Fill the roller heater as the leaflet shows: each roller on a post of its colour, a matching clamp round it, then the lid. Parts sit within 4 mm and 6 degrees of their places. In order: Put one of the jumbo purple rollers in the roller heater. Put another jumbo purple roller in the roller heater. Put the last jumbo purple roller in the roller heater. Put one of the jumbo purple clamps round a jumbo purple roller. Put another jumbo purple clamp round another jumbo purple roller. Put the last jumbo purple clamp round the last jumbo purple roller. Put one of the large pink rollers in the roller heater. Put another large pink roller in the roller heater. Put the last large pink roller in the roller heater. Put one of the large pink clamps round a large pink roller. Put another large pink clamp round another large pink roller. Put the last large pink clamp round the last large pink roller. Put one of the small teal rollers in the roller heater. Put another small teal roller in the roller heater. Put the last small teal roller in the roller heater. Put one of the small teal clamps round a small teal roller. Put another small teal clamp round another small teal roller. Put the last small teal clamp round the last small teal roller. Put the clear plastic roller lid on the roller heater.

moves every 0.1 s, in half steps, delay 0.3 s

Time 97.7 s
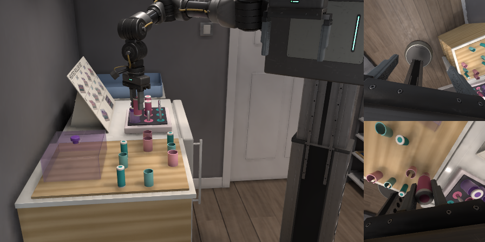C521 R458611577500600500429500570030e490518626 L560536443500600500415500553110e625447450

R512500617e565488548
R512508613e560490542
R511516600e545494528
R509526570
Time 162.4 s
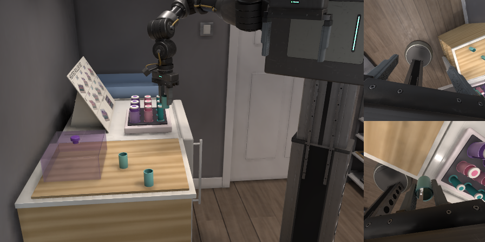C521 R482613598500600500428500570032e512513642 L560536443500600500415500553110e625447450

R480500614e546492519
R481500615
R481500615
R479500616
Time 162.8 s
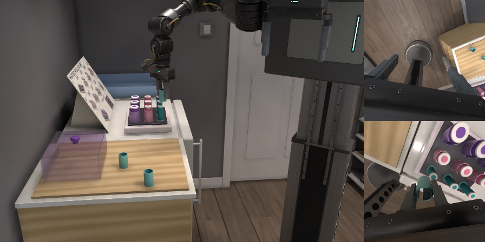C521 R478613621500600499428501570032e523511647 L560536443500600500415500553110e625447450

R480500609
R481500602
R485502581
R489504555
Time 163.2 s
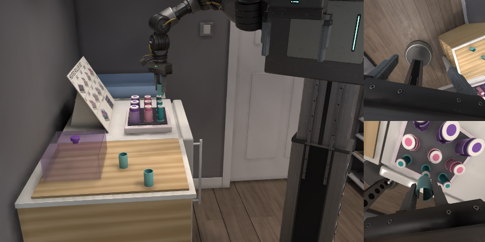C521 R475613644500600499428501570032e526510648 L560536443500600500415500553110e625447450

R495504528
hold
hold
hold
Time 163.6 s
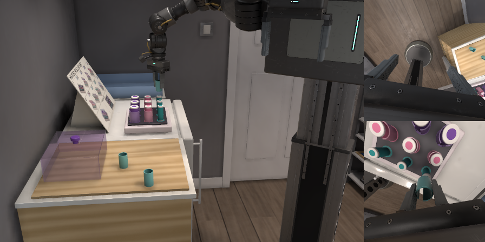C521 R472614656500600500428500570032e524511647 L560536443500600500415500553110e625447450

R500498500
R500500500
R500512500
R500524500
R498530501
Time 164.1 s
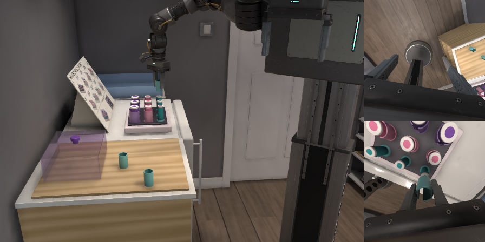C521 R472614656500600500428500570032e524511647 L560536443500600500415500553110e625447450

R498528501
R500526500
R502528499
R503542501
